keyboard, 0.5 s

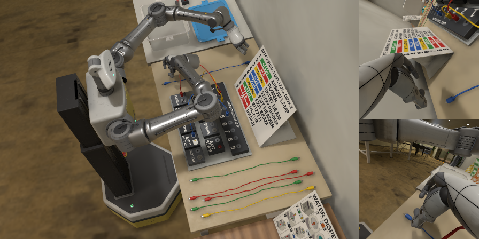R -252 1446 1280, -40 92 2, -45 -21 87, 17, tips 16 27 122, 17 74 124, 7 47 80, -11 43 71. L 172 1432 1379, 47 88 7, -29 8 96, 18, tips 16 -27 122, 17 -75 124, 7 -47 80, -11 -43 71. Base. Camera 2399, -10 83 55, 99 13 0

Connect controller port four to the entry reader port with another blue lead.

R> a13 f67 w21 k13 e9 j11 L> d17 f74 w24 i5 e2 l16
